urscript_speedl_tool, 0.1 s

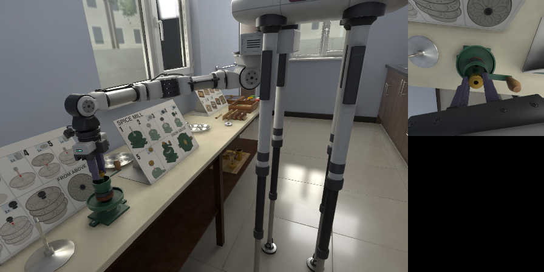R -360 355 640, 1 100 1, 13 -1 99, 27. Base. Camera 515, -2 36 93, 100 6 0

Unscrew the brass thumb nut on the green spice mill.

speedl(in_tool([0.000, 0.000, 0.000, -0.01, 0.00, -2.01]), a=5)
rq_move(255)
set_base([0.000, 0.000, 0.00])
